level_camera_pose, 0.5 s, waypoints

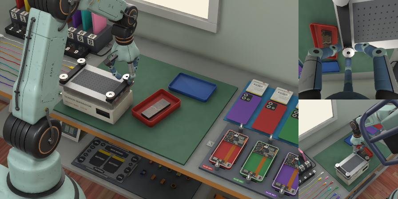R -97 1079 1342, 1 100 1, -40 0 92, 37, tips 0 -27 146, 23 13 146, -23 13 146. Base. Camera 1222, -1 66 75, 100 2 0
R476770586501600501460500592037t500500500i500500500m500500500 B500500500

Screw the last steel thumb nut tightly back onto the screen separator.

R476770586501600501400501508038t500500499
